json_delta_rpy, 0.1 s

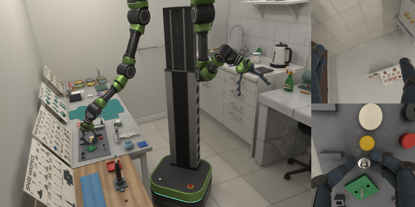R 559 -424 823, -1 1 -100, -73 68 2, 25, tips 0 -22 145, 12 21 146, -12 21 146. L 390 562 1230, 41 46 -79, -38 87 31, 126, tips 0 75 145, 12 -74 147, -12 -74 147. Base. Camera 1671 652 1705, -82 -41 -40, -42 90 -8

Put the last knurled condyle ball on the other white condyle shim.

{"right": {"grip": 0.16, "thumb": {"thumb_x": 0.0, "thumb_y": 5.0, "thumb_z": 0.0}, "index": {"index_x": 0.0, "index_y": -4.4, "index_z": 0.1}, "middle": {"middle_x": 0.0, "middle_y": -4.1, "middle_z": 0.1}}}
